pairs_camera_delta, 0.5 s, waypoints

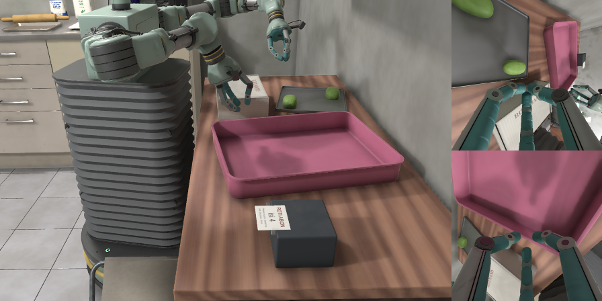R 42 -138 1167, 45 75 49, -89 34 30, 24, tips 0 -20 146, 17 10 146, -18 10 146. L 217 -349 1484, 14 95 -28, 37 -31 -88, 5, tips 0 11 147, 9 -5 147, -8 -5 146. Base. Camera 1347, -2 -89 -46

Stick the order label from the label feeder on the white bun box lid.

R: position x=+0 y=+113 z=-182 rotation rx=-15.0 ry=-11.5 rz=-17.8 grip=+1 thumb thumb_x=+0 thumb_y=+0 thumb_z=+0 index index_x=+0 index_y=+0 index_z=+0 middle middle_x=+0 middle_y=+0 middle_z=+0 | L: position x=+0 y=+0 z=+0 grip=+1 thumb thumb_x=+0 thumb_y=+0 thumb_z=+0 index index_x=+0 index_y=+0 index_z=+0 middle middle_x=+0 middle_y=+0 middle_z=+0 | base forward=+0 left=+0 turn_left=+0.0
